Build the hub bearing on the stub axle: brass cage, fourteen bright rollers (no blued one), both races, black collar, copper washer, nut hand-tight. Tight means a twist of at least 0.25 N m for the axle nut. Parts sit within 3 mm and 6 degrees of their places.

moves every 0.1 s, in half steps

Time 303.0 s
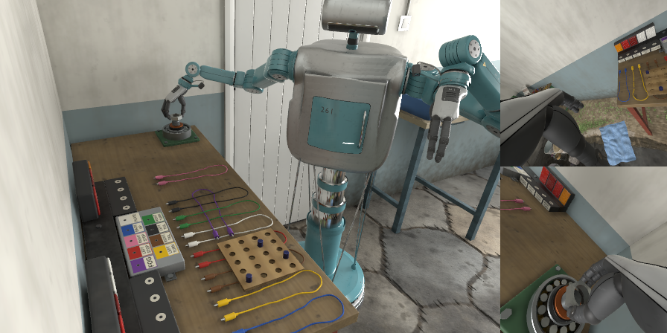C529 R420655644501600501414501449044t515517624i521576625m504576626e509616656 L612591446500600500536500593096t515512623i521394624m504394625e677587482

R501516498
R500520500
R500522500
R500518500
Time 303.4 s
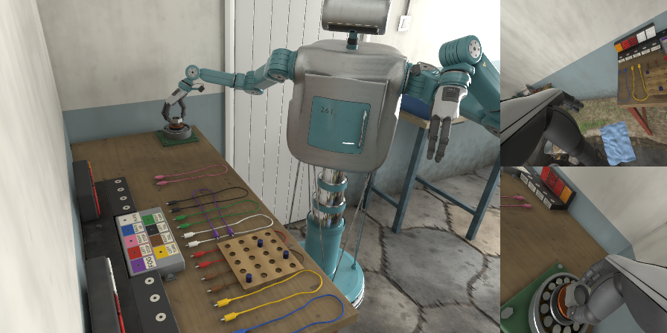C529 R420658644501600501414501449044t515517624i521576625m504576626e509618656 L612591446500600500536500593096t515512623i521394624m504394625e677587482

R500512500500502500500
R500504500500510500500
R500502500500520500500
R500502500500530500500m500489496
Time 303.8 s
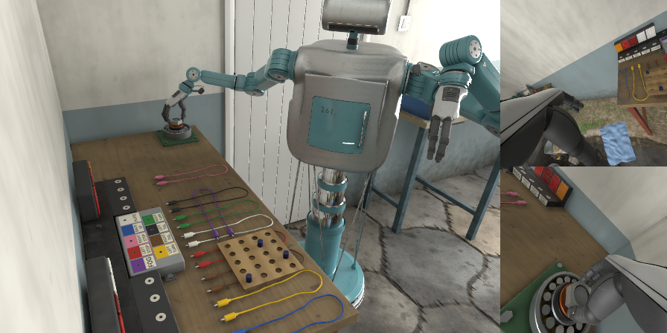C529 R420660644501600501410501456044t514517624i521576625m504576626e510619655 L612591446500600500536500593096t515512623i521394624m504394625e677587482

R500502500500536500500
R500502500500538500500
R499502502500538500500
R499502502500538500500
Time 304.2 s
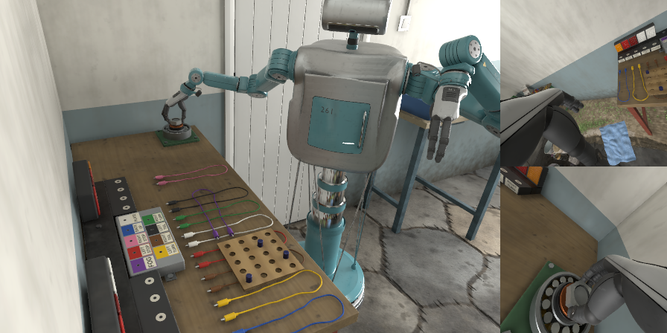C529 R419660644501600500402501481044t514517624i521576625m504576625e513621655 L612591446500600500536500593096t515512623i521394624m504394625e677587482

R499502502500538500500
R500502500500532500500
R500502500500526500500
hold
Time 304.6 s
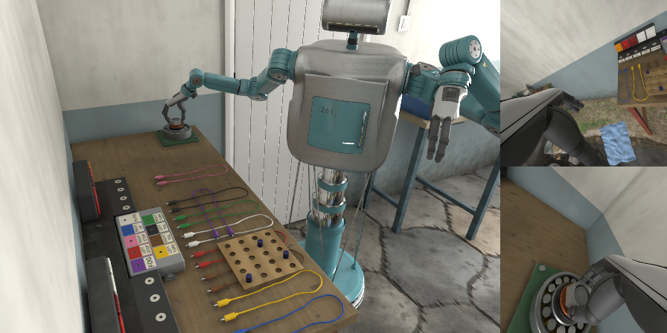C529 R419660644500600500400500503044t514517624i521576625m504576625e514624653 L612591446500600500536500593096t515512623i521394624m504394625e677587482

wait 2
Rt501514498i500491499m500494499
Rt501500500i500499500m500499500
Rt500499500i500501500m500501500
Rt500499500i500501500m500502500
Rt500499500i500502500m500502500
R500502500t500498500i500502500m500502500
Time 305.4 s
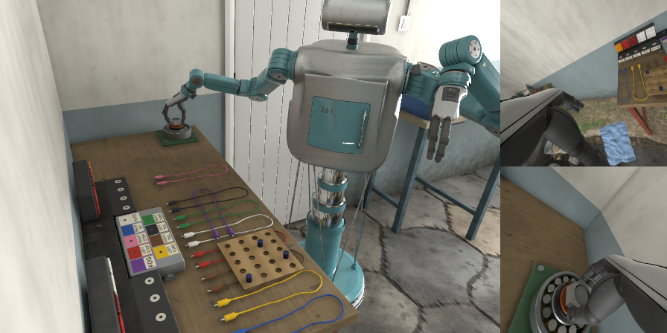C529 R419661644501600500400501507049t514515624i521578626m504579625e514624653 L612591446500600500536500593096t515512623i521394624m504394625e677587482

Rt500491500i500509500m500508500
R498500499500502500500t500488500i500512500m500512500
Ri500509500m500509500
Rt501495500
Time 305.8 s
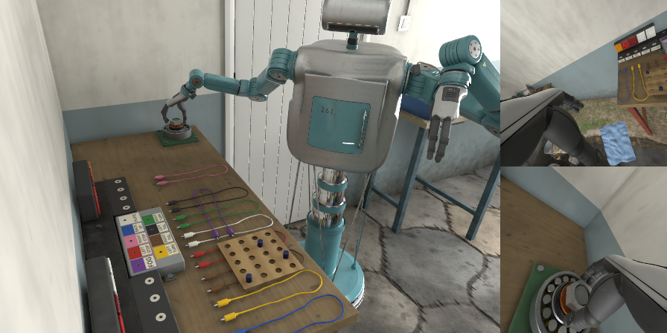C529 R419661644501600500400501508070t514504625i521589626m503589625e514624653 L612591446500600500536500593096t515512623i521394624m504394625e677587482

Rt501499500m501501500
hold
R496500501
R486500504
R474500489
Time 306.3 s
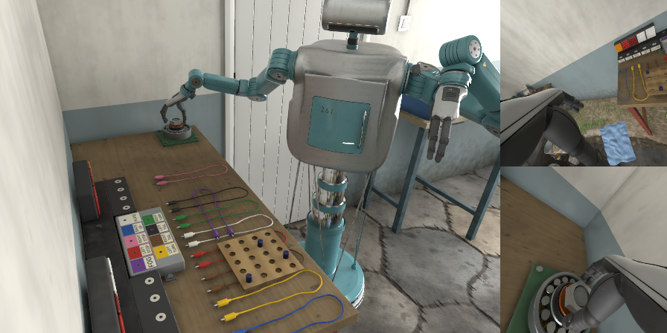C529 R418661644501600500400501507072t515503625i521590626m504590625e513624653 L612591446500600500536500593096t515512623i521394624m504394625e677587482

R463500461
R448500454
R430500476500500500500
R430500514t500505500
